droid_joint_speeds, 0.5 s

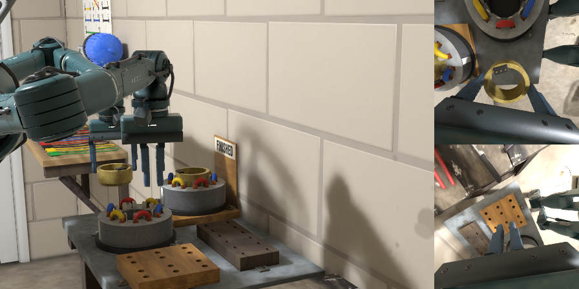R joints 122 74 -109 124 104 -95 -27, 352 -309 1063, 0 0 -100, -97 25 0, 13. L joints 107 40 -108 117 -82 78 -30, 389 132 989, 1 0 -100, -97 26 -1, 88. Torso joints 417. Base. Camera -1 -1438 1367, 39 90 -20, 92 -40 -2

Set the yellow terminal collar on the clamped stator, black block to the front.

[0.00, 0.00, 0.00, 0.00, 0.00, 0.00, 0.00, 0.88, -0.03, -0.21, 0.11, -0.09, 0.05, 0.05, -0.60, 0.29, 0.001, 0.000, 0.000, 0.000]
